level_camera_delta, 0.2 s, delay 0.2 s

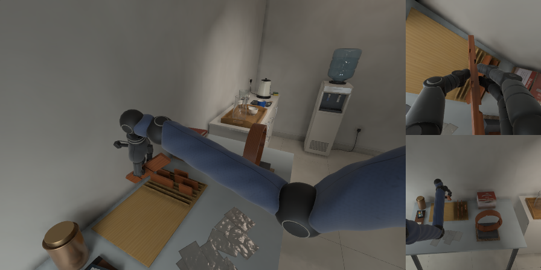R -246 461 615, -11 93 35, 7 -34 94, 10, tips 0 -16 176, 15 15 178, -15 17 178. Base. Camera 657, 0 45 89, 100 0 0

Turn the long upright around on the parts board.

R484495485495482470490t500514494i500489496m500489496 B500500500
